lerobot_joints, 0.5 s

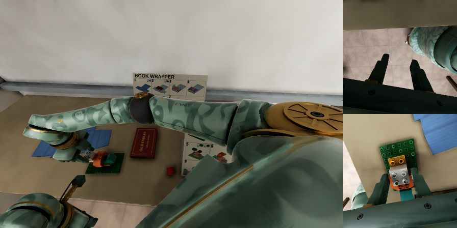R joints 81 -12 -87 50 -139 103 -19, 512 90 110, 0 -1 -100, 76 -65 0, 42. L joints 88 44 -113 134 89 -88 60, 307 163 84, -1 0 -100, -88 -48 0, 42. Torso joints 320. Base. Head -41 49. Camera 132 -52 593, 50 -44 -75, -66 -75 0
{"right_j1.pos": 80.9, "right_j2.pos": -12.0, "right_j3.pos": -86.7, "right_j4.pos": 50.3, "right_j5.pos": -139.4, "right_j6.pos": 103.0, "right_j7.pos": -19.3, "right_grip.pos": 38, "left_j1.pos": 87.6, "left_j2.pos": 43.6, "left_j3.pos": -113.3, "left_j4.pos": 133.5, "left_j5.pos": 89.1, "left_j6.pos": -88.2, "left_j7.pos": 60.0, "left_grip.pos": 38, "t1.pos": 319.6, "forward.pos": 0.0, "left.pos": 0.0, "turn_left.pos": 0.0, "pan.pos": -41.3, "tilt.pos": 48.6}

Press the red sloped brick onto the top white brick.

{"right_j1.pos": 82.9, "right_j2.pos": -9.4, "right_j3.pos": -86.5, "right_j4.pos": 54.5, "right_j5.pos": -138.6, "right_j6.pos": 105.1, "right_j7.pos": -19.0, "right_grip.pos": 38, "left_j1.pos": 87.4, "left_j2.pos": 38.2, "left_j3.pos": -113.1, "left_j4.pos": 132.5, "left_j5.pos": 89.8, "left_j6.pos": -89.3, "left_j7.pos": 59.8, "left_grip.pos": 38, "t1.pos": 319.9, "forward.pos": -0.1, "left.pos": 0.0, "turn_left.pos": 0.0, "pan.pos": -41.3, "tilt.pos": 48.7}
